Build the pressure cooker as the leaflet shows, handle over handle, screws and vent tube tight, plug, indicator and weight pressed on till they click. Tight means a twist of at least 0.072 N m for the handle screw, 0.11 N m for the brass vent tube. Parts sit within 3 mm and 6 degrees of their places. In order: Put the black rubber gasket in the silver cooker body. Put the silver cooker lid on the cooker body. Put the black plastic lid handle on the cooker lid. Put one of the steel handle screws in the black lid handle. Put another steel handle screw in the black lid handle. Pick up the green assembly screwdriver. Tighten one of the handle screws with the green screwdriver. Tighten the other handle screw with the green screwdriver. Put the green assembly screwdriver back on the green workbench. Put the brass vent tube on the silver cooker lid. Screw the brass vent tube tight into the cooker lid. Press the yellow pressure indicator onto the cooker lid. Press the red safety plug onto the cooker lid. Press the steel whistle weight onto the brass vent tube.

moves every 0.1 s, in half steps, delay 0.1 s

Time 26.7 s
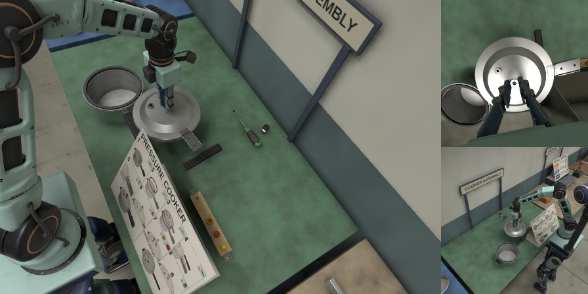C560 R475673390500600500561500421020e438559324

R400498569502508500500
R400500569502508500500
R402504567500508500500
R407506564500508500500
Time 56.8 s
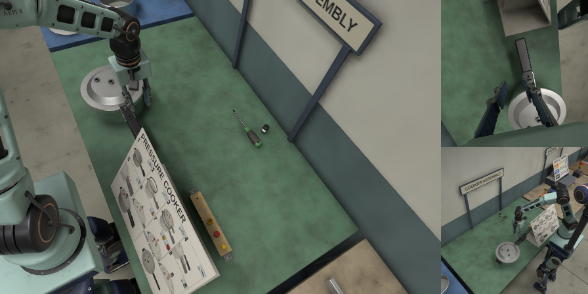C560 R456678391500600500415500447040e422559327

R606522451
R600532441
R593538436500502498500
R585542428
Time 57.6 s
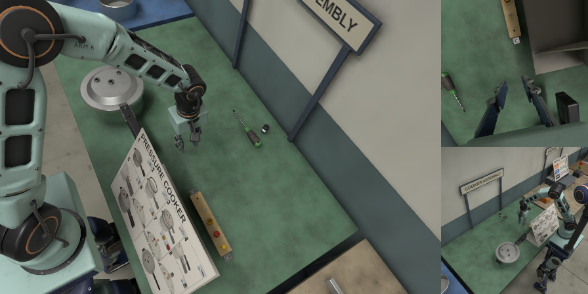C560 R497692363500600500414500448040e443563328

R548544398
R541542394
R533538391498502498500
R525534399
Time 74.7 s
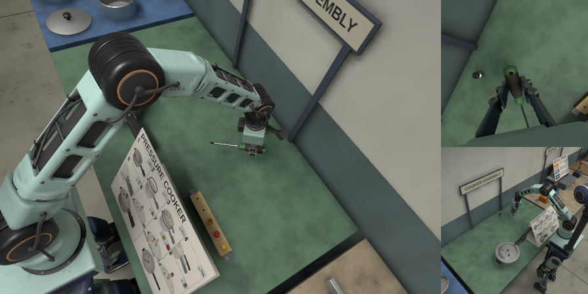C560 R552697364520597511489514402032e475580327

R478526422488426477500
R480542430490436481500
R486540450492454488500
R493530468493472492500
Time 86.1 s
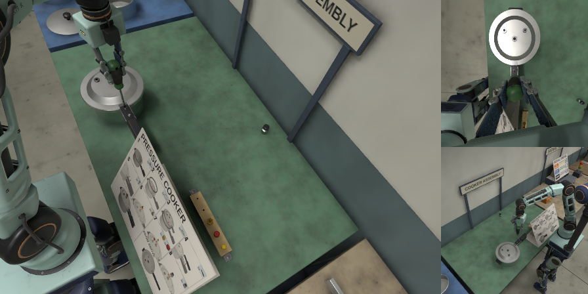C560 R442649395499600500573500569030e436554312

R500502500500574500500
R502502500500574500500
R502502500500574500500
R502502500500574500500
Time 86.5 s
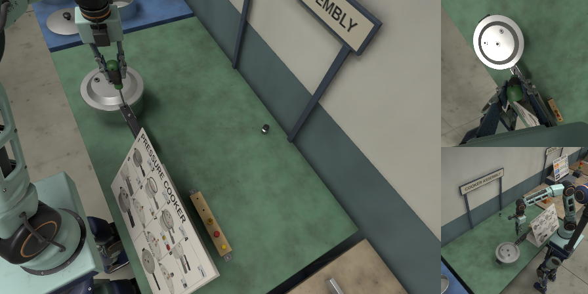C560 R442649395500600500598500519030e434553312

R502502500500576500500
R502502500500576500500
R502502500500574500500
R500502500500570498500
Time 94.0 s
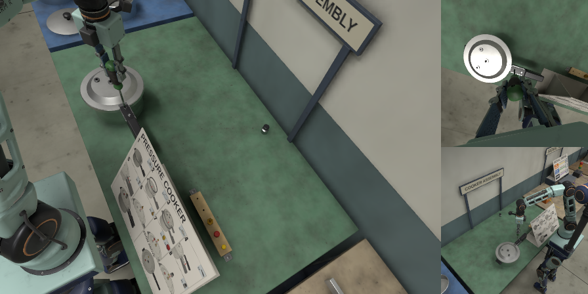C560 R442649394500600500587500451030e432553312

R500500498500594500500
R496502497500596498500
R500502500498594500500
R498502498500594500500
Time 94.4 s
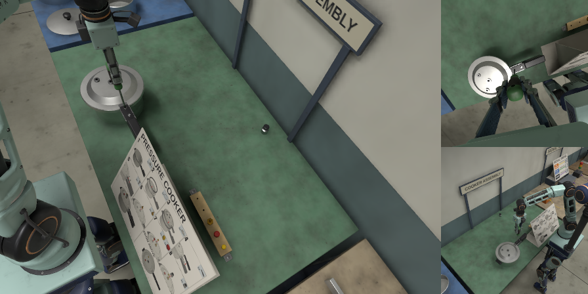C560 R442649394500600500533500406030e431553311

R498500498500596500500
R498500498500594500500
R500502502498594500500
R498502502498586500500
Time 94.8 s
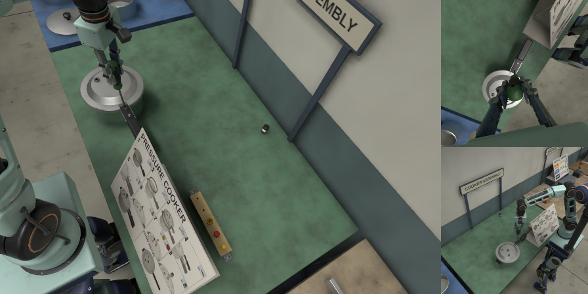C560 R442649394500600501463501407030e429553311

R500502500500550500500
hold
R500502500500502500500
hold
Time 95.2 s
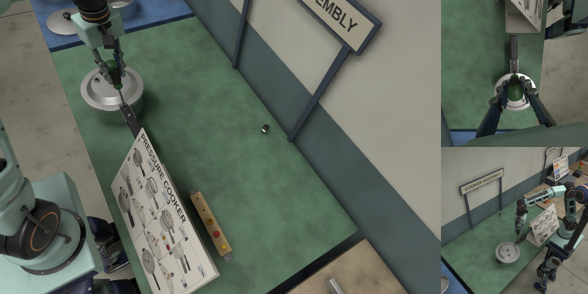C560 R442649394500600500429500429030e428553312

hold
R500494500
R500490500500492500500
R500490500500452500500
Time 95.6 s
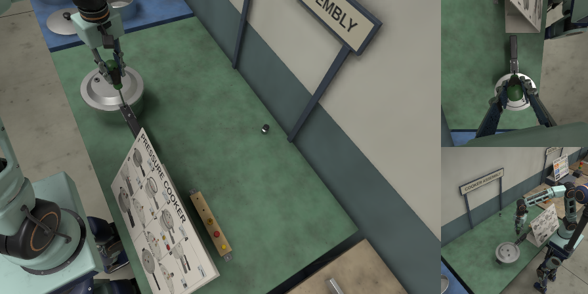C560 R442649394500600500429500430030e428553312

R502496502500408500500
R505498503500390502500
R503500503500390502500
R502500500502386502500
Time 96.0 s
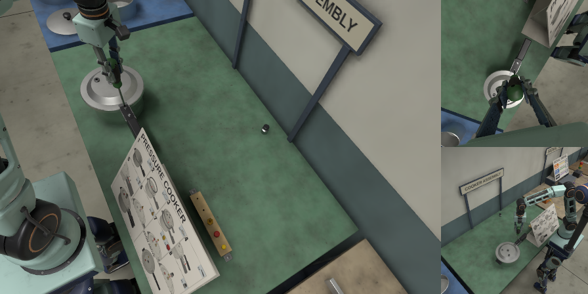C560 R442648394500600500478500402030e429553312

R498500500502388500500
R500498502500386500500
R500500502500388500500
R498500502500388500500
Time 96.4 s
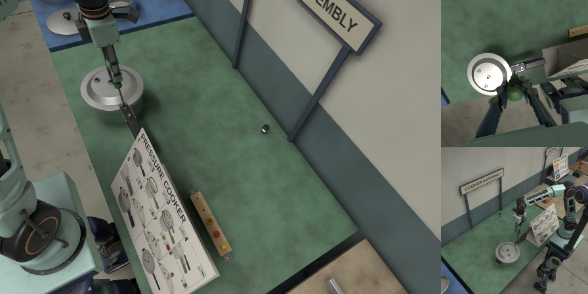C560 R443648394500600500560500420030e432553312

R498500498502388500500
R498498502500388500500
R500498502500386500500
R500500502500386500500
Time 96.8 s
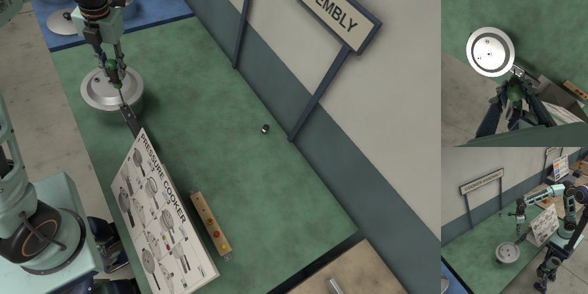C560 R442648394500600500600500492030e433553311

R502500500500386502500
R498500500500386500500
R498500498502386500500
R499500496502386500500
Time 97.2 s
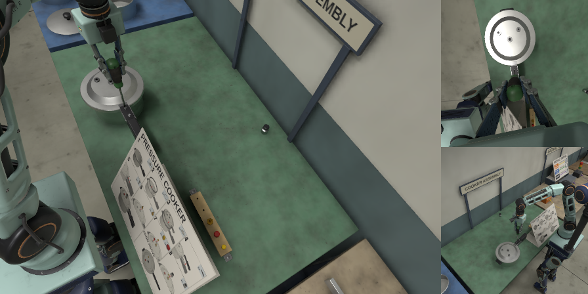C560 R442648395500600500571500571030e436554311

R498498500500388500500
R500500500500386500500
R500500500500388500500
R501500496502384500500
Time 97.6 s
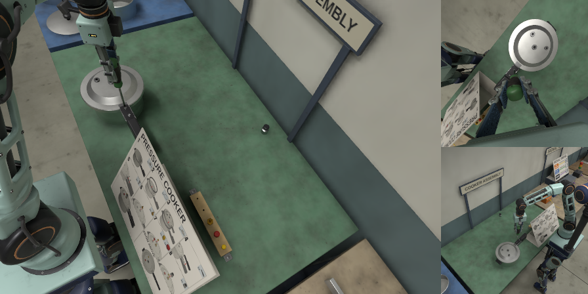C560 R442648394500600500504500600030e438554311

R501500496502394500500
R498506498500436500500
R498510500
R500508500500496500500
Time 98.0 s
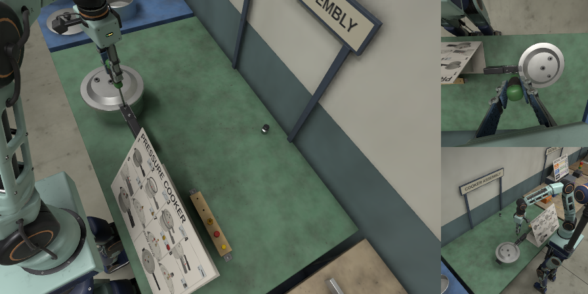C560 R442648394500600500429500571030e441554310

hold
hold
hold
hold
R500500500
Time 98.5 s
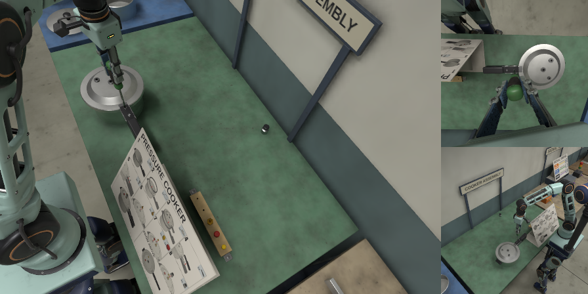C560 R442649394500600500428500569030e441554310

R500502502498506500500
R500504502498540500500
R500504500500576500500
R500504500500592500500
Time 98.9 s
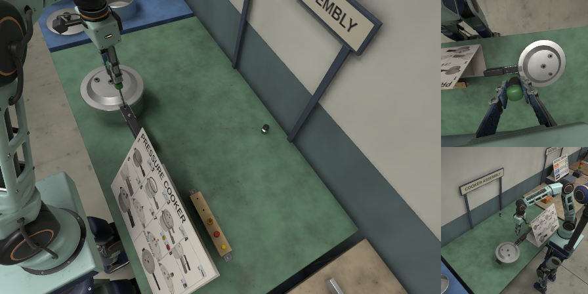C560 R442649394500600500444500583030e441554311

R500502502498594500500
R500502502498596500500
R500502498500596500500
R502502498500596500500
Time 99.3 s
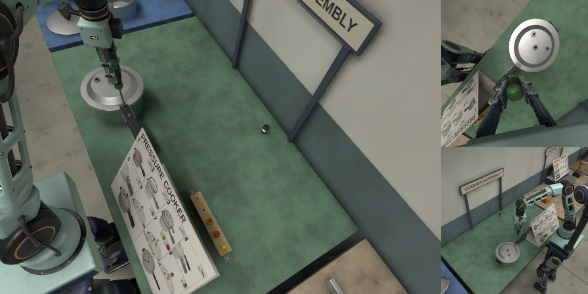C560 R442649394500600500511500599030e438554311

R502502502498596500500
R500502502498596500500
R502502500498594500500
R502502498500594500500
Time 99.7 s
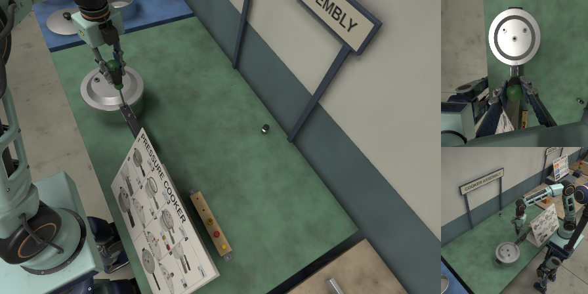C560 R442649395500600500574500567030e436554312

R500502498500592500500
R500502500498596500500
R500502500498596500500
R500502500498594500500
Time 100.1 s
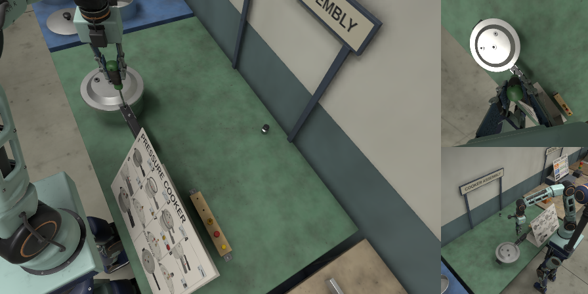C560 R442649394500600500599500511030e434553312

R500502498500594500500
R500502498500596500500
R500502498500596500500
R500502498500592500500
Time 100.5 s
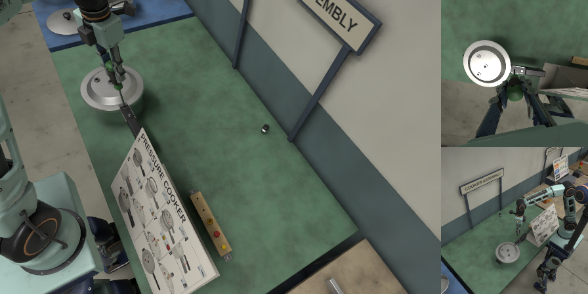C560 R442649394500600500582500442030e432553312

R500502498500594500500
R500502500498596500500
R500502500498594500500
R498502498500596500500
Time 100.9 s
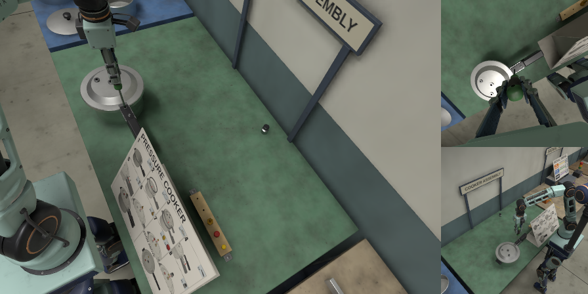C560 R442649394500600500516500401030e431553312

R500502498500594500500
R498500498500594500500
R498500502498594500500
R500502502498568500500
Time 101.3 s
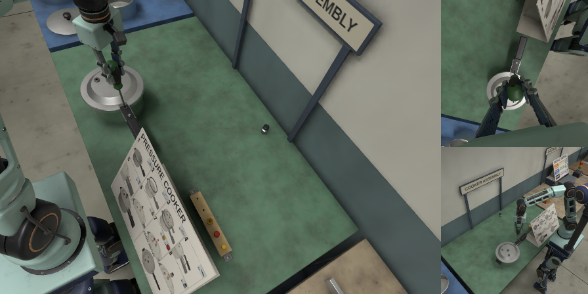C560 R442650394500600500447500416030e429553311

R500502500500530500500
hold
hold
R500500500
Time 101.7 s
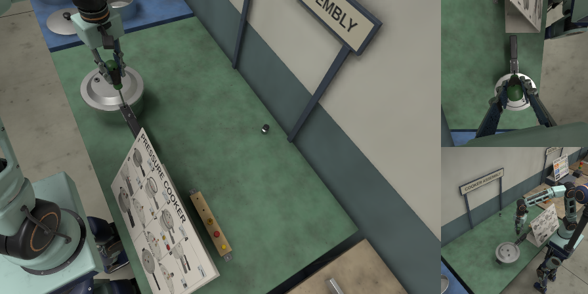C560 R442650394500600500429501430030e428553312

R500494500
R500488500500492500500
R504490501500452502500
R503496503500410502500
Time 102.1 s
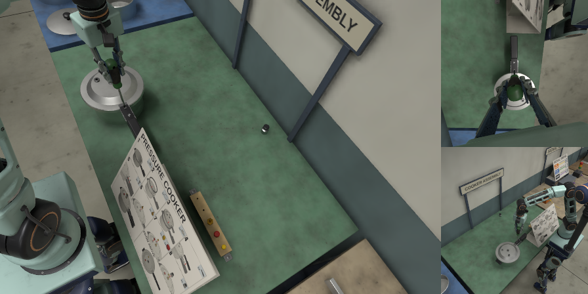C560 R442648394500600500434500425030e428553311

R500500502500390500500
R502500500502386500500
R500500498502386500500
R500500502500388500500
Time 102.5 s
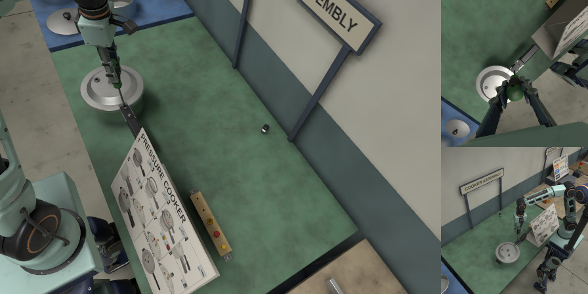C560 R443648394500600500511500401030e430553311

R500500502500388500500
R502500502500388502500
R502498502500388502500
R497498503500388500500
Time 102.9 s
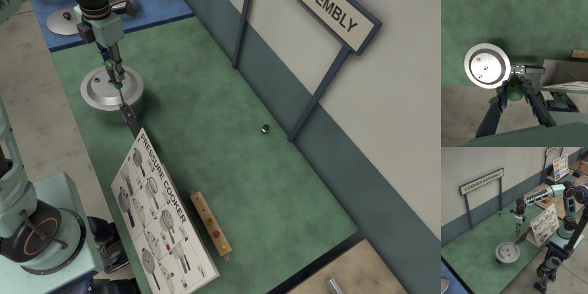C560 R443648394500600500576500435030e432553311

R498500500502388500500
R500500498502386500500
R498500502500386500500
R498500502500386500500
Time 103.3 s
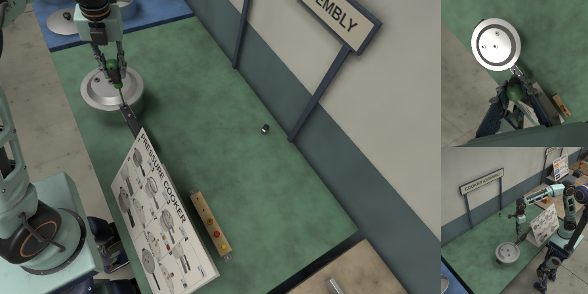C560 R442648394500600500597500525030e434553311

R498500500500388500500
R499498496502388500500
R498500498502386500500
R500500500500386500500
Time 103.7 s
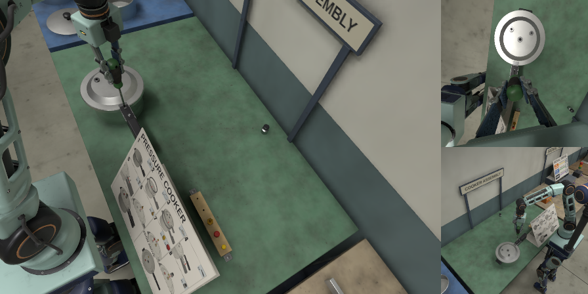C560 R442648394500600500545500589030e436553311

R500500500500386500500
R498498500500386500500
R501498496502386500500
R501500496502394500500
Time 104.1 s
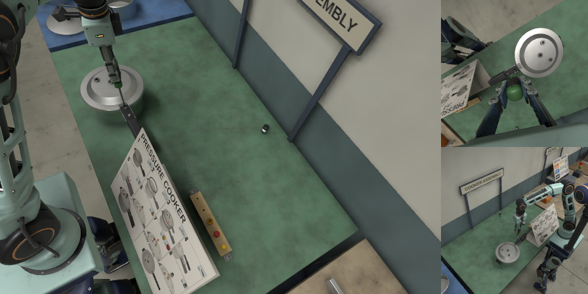C560 R442648394501600500461500592030e439554311

R502506500500436502500
R500512500500476500500
R500510500500496500500
hold
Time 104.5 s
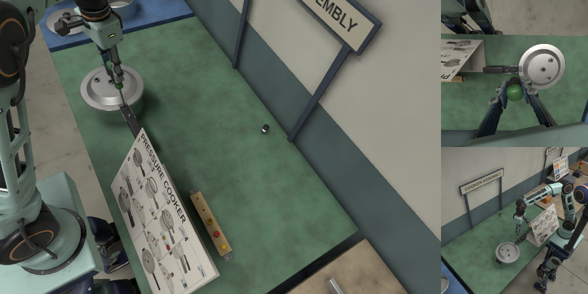C560 R442650394500600500428500569030e442554310

R500500500
hold
hold
hold
R500502498500506500500
